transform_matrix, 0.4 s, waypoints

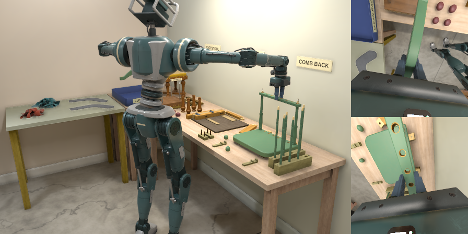R 377 -621 280, 0 0 -100, 87 -49 0, 25. L 453 485 345, 1 -1 -100, -56 -83 0, 19. Base. Camera -1417 -1136 765, 78 54 -31, 56 -83 -3
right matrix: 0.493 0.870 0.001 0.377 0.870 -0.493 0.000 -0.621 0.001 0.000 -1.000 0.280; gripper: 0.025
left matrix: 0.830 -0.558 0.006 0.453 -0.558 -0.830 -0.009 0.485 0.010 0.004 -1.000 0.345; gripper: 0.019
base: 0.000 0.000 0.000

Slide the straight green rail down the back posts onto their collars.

right matrix: 0.493 0.870 0.002 0.376 0.870 -0.493 -0.006 -0.623 -0.004 0.005 -1.000 0.233; gripper: 0.000
left matrix: 0.830 -0.558 0.006 0.453 -0.558 -0.830 -0.009 0.485 0.011 0.004 -1.000 0.345; gripper: 0.000
